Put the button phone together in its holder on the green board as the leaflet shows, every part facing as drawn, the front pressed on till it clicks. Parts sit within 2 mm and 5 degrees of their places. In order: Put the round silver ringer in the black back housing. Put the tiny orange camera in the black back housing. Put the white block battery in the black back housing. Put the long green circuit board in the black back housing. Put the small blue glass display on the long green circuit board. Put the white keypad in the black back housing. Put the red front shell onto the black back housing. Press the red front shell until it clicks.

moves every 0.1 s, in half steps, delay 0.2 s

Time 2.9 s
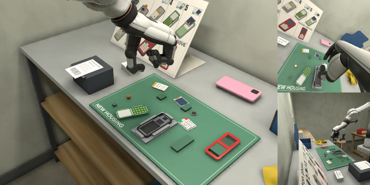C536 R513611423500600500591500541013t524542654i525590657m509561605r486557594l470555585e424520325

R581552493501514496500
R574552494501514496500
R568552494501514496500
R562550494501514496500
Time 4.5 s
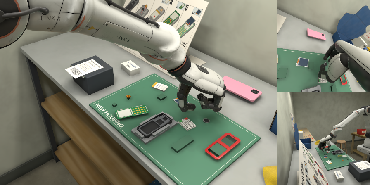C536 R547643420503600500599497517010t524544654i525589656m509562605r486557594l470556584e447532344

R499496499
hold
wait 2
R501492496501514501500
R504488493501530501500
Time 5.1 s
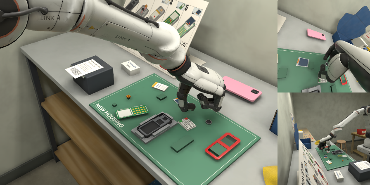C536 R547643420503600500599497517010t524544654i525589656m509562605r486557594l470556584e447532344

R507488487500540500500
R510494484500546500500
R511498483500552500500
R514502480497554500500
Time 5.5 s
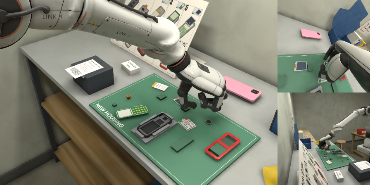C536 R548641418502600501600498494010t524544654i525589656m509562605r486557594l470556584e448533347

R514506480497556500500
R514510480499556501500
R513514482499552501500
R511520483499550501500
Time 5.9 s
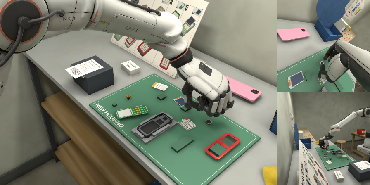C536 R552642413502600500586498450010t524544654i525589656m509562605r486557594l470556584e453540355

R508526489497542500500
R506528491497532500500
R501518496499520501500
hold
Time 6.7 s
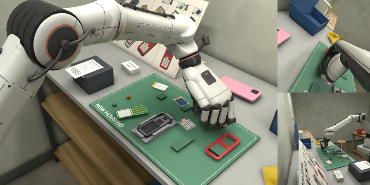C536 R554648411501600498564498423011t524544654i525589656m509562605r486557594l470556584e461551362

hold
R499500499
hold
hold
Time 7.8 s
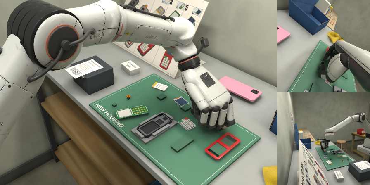C536 R553650410501600498564498423011t524544654i525589656m509562605r486557594l470556584e461551362

Ri500500501
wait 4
Rt500501500i500499500
Rt500505500i500495500
hold
Rt500504500i500495500
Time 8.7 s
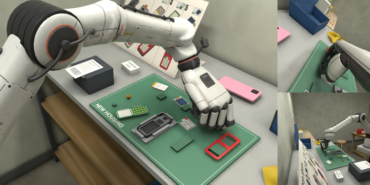C536 R553650410501600498564498423009t524545655i525588657m509562605r486557594l470556584e461551362

Rt500503500i501495500
Ri501495500
Rt500503500i501495500
Rt500499499i500499499
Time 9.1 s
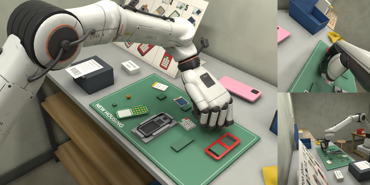C536 R553650410501600498564498423002t524549655i526583657m509562605r486557594l470556584e461551362

Rt500502498i500497498m500500497r500500497l500500498
Rm500500495r500500496l500500496
Rt501504499i501496499r500500496l501500496
R499496499m500500495r500500496l501501496
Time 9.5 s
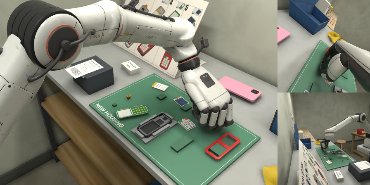C536 R553650410501600498564498423002t524549654i526582656m509562602r486557592l470556582e461551362

R499490499m500500496r500500496l501501496
R499484499m500500496r500500496
R499480499t500503499i499498499m500500496r500501496l500501497
R499476499t500502499m500501497
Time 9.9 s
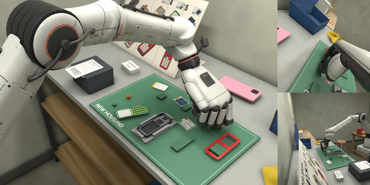C536 R553648410501600498564498423002t525549655i526582657m509562597r486557586l470557577e460550362

R500472497i500498499m500501499r499502499l500501500
R501478499m500500501l500500501
R499490499m500500502r499501501
R499498499
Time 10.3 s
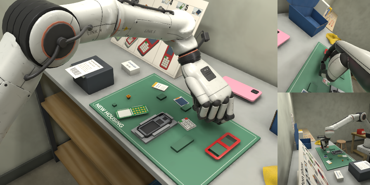C536 R553644410501600498564498423002t524549655i526582657m509563594r486559585l469558576e460549361

hold
hold
R489492497
R472482497
R448476496
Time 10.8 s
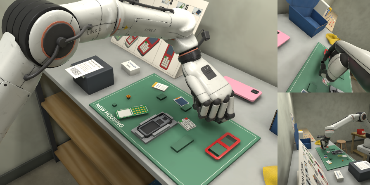C536 R553644410501600498564498423002t524549655i526582657m509562596r486559585l469558577e459548361

R425480496
R409490495
R397496493
R401502492t501503499i501497499l501500501
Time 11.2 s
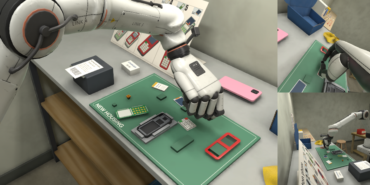C536 R540640410502600499564498423002t524549655i526582657m509562596r486559585l469558577e450540357

R408508493i501496498l501500500
R426518495t501504498m500500499r500501499l501500499
R449524495m500500497r500501497l501500498
R473522496l500501498
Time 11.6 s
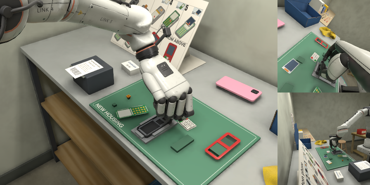C536 R520641409503600499564497423002t525549655i526582657m509563596r486559585l469558577e440533353

R490510499t500504499
R499502499t500503499i500497499
R500500497m500500502r500500501l501499501
Rr500499502l501499502
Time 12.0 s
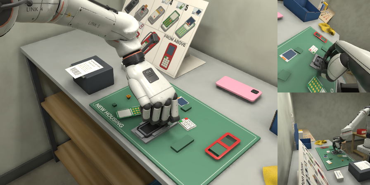C536 R514645409502600498564497423002t525549655i526582657m509562593r486560583l469559575e440533354

Rm500500503
Rr500500502
hold
R500500497
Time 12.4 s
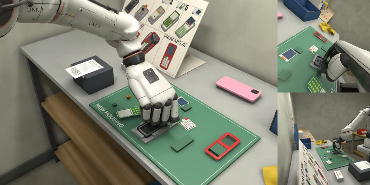C536 R514645408501600498564498423002t524549655i526582657m509562596r486559585l469558577e440533354

R500502497
R500504497
hold
hold
hold
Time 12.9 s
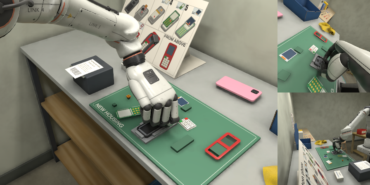C536 R515645408501600498564498423002t524549655i526582657m509562596r486559586l469558577e440533354

hold
Rt500502499i500498499l500500501
Rt500501500i500499500l500500501
Rt500499500i500501500l500500499
Rt500498500i500502500l500500499
Rt500497500i500503500
Rt500497500
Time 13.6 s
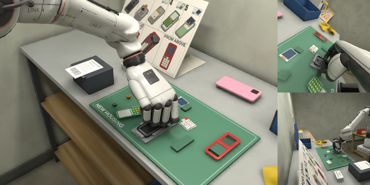C536 R515645408501600498564497423002t524549655i526582657m509562596r486559586l469558577e440533354

Ri499503500
Rt500498500
R500496497
R500488497
R496480501t500502500i500499500m500499509r500498508l501498508
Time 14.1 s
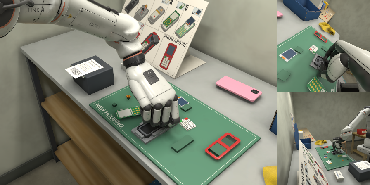C536 R515645408501600498564498423007t524546654i525586657m509562596r486559586l469557577e440533354

R487476516500502500500t500504499i500497499m500499507r500498505l501498506
R476478533t500502500i500499500m500500508r500499506l501499506
R461482554500504500500
R448488569500506500500t500500501r500500502
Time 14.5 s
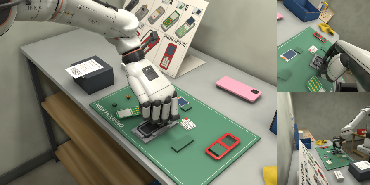C536 R513642411501600498563498423004t524548654i525585656m509561603r486557592l469555583e439533355

R439496581500506500500
R435502588500506500500
R439508584
R446514571501504501500
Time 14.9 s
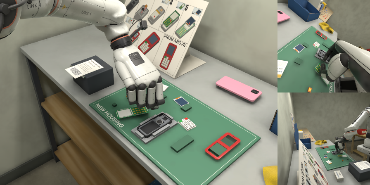C536 R501640427502600497560497420005t524548655i525586657m509562606r486557594l470556584e436540365

R461522551501504501500
R476524533501504501500
R490514513
R499502501
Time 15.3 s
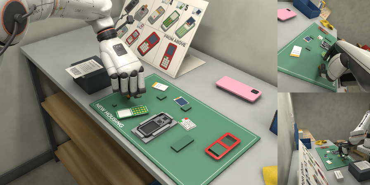C536 R491643441503600496557495418004t524548655i525586657m509562606r486557594l470556584e435548375

hold
hold
hold
hold
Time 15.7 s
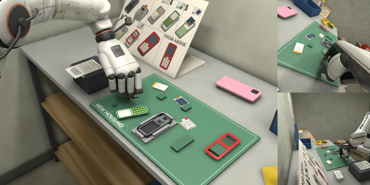C536 R490645442502600497557496418004t524548655i525586657m509562606r486557594l470556584e435549375

R503498497
hold
hold
R500498497
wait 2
R500502497
R500508497
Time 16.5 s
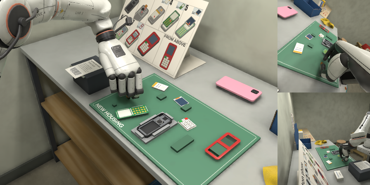C536 R491645442502600497557497418004t524548655i525586657m509562606r486557594l470556584e435548375

R501512496
R501510496
R500506497
R500504497
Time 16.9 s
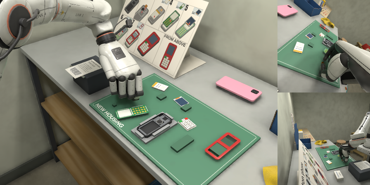C536 R491647442502600497557497418004t524548655i525586657m509562606r486557594l470556584e435549375

hold
hold
Rt500502500i500499500
Rt500505500i501495500
hold
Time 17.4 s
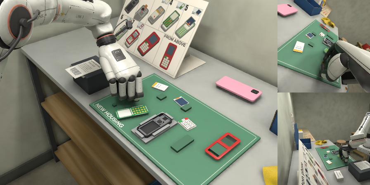C536 R491648442502600497557497418004t524548655i525586657m509562606r486557594l470556584e435549376

Rt500504500i501495500
Rt500504500i500495500
Ri500495500
Rt500500498i500498498m500500499
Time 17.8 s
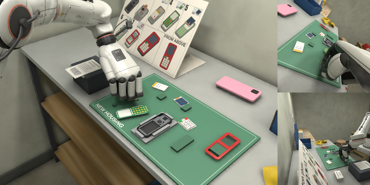C536 R491648442502600497557497418000t524553655i526580657m509562606r486557594l470556584e435549375

Rt501503497i501496497m500500496r500500496l500500497
Rm500499495l501501496
Rt501505498i501496498m500500495r500500496
Rm500500495r500500496l501501496
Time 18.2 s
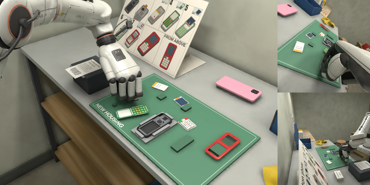C536 R491648442502600497557497418000t524552655i526580657m509562602r486557591l470556582e435549376

Rm500500495r500500496
Rm500500496r500501496l500501497
Rm500500496r500501496l500501497
R499494499
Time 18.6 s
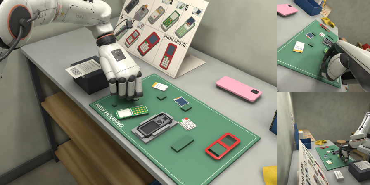C536 R491648442502600497557497418000t524552655i526580657m509561596r486557586l470557578e435549375

R500486497m500501497r499501497l500501497
R508476489
R521468476m500501498r499502498
R538468459
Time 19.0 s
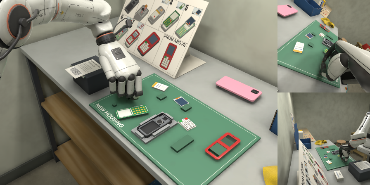C536 R491645441502600497557497418000t524552655i526580657m509563592r486559582l469559574e435548374

R555474445
R569484430
R575490422
R576498421
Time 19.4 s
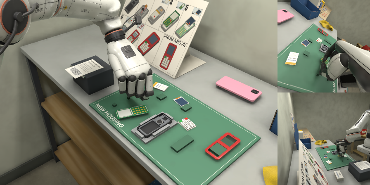C536 R502640430501600498557497418000t525552655i526580657m509563591r485560581l469559574e438542367

R570506429
R555516445
R537524460
R518520479499498496500
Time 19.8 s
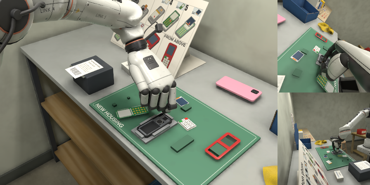C536 R517642415501600498557498418000t525552655i526580657m509563591r485560581l469559574e443538359

R506512491
hold
hold
hold
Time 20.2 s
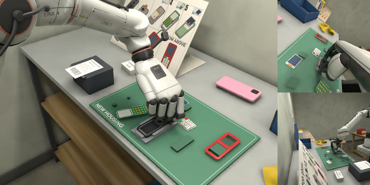C536 R520645413502600497558496418000t525552655i526580657m509563591r485560581l469559574e444538359

hold
hold
hold
R499500499
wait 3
